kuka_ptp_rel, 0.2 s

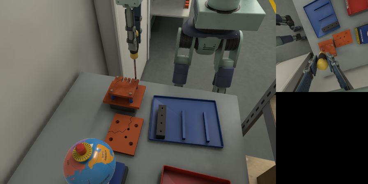R joints 84 41 65 93 -39 72 -92, 417 -332 274, 0 -1 -100, 99 -16 0, 32. Torso joints 397. Base. Camera 902 -241 589, -65 -12 -75, -14 99 -3

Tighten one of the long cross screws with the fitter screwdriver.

PTP_REL {A1 2.08, A2 3.26, A3 5.04, A4 0.30, A5 -4.32, A6 2.35, A7 -21.15}
GRIP(23.0)
